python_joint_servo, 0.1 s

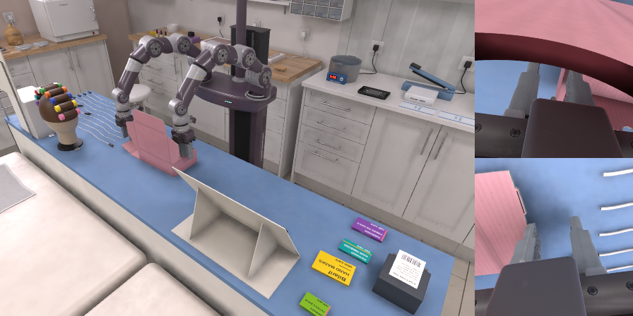R joints 12 48 25 69 -1 38 -10, 522 -292 34, 0 -1 -100, -2 -100 1, 36. L joints -12 47 15 77 -10 43 18, 528 116 84, 1 11 -99, -1 -99 -11, 33. Torso joints 709. Base. Camera 1353 941 860, -68 -46 -57, -57 82 2
right.servo_j([0.210, 0.845, 0.429, 1.211, -0.023, 0.659, -0.177])
right.gripper.move(0.036)
left.servo_j([-0.204, 0.813, 0.265, 1.341, -0.166, 0.744, 0.315])
left.gripper.move(0.033)
torso.move(0.709)
base.move(0.000, 0.000, 0.000)

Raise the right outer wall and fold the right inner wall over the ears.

right.servo_j([0.188, 0.805, 0.422, 1.233, -0.011, 0.688, -0.167])
right.gripper.move(0.038)
left.servo_j([-0.206, 0.831, 0.273, 1.335, -0.178, 0.730, 0.326])
left.gripper.move(0.034)
torso.move(0.708)
